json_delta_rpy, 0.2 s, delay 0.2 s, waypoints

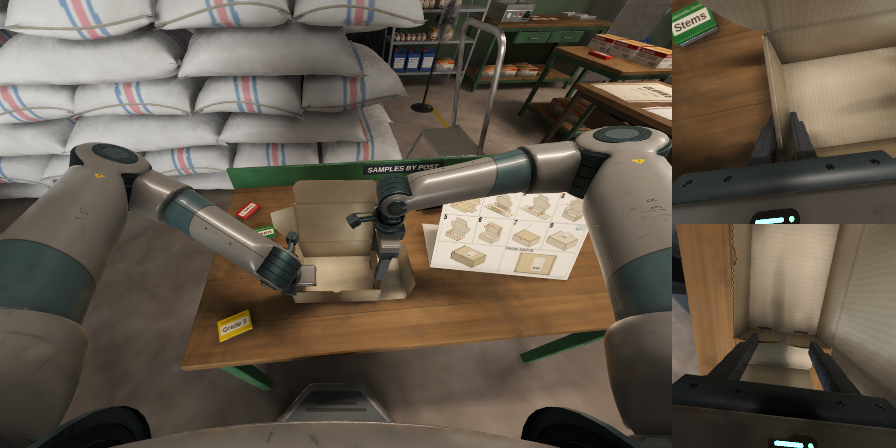R 498 -120 89, 1 1 -100, 100 1 1, 87. L 462 115 22, 35 1 -94, 3 -100 0, 21. Base. Head 0 49. Camera 132 0 674, 66 0 -75, 0 -100 0

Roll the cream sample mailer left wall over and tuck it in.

{"right": {"position": {"x": -0.5, "y": -0.9, "z": -7.8}, "rotation": {"roll": -0.2, "pitch": 0.5, "yaw": -0.2}, "grip": 0.69}, "left": {"position": {"x": -0.4, "y": 3.5, "z": -0.2}, "rotation": {"roll": 0.5, "pitch": 0.4, "yaw": 0.0}, "grip": 0.00}, "base": {"forward": -0.2, "left": 0.0, "turn_left": 0.0}, "head": {"pan": -0.2, "tilt": -0.1}}
